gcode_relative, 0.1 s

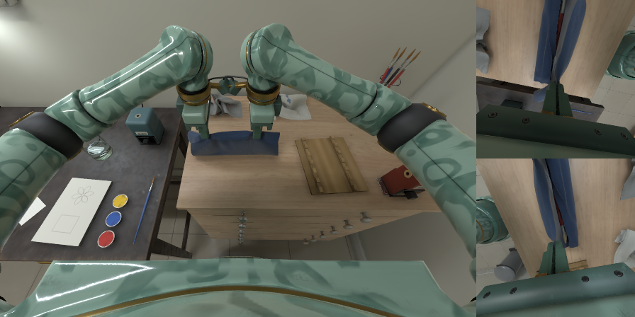R 458 -51 965, -1 0 -100, 100 0 -1, 2. L 461 92 962, 0 1 -100, -100 0 0, 2. Base. Head 0 58. Camera 144 0 1338, 53 0 -85, 0 -100 0

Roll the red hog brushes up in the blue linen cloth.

T1 G91 G1 X5.5 Y0.1 Z0.5 A0.0 B0.0 C0.0 S2.7
T2 G91 G1 X5.6 Y0.1 Z0.8 A0.0 B0.0 C0.0 S2.8
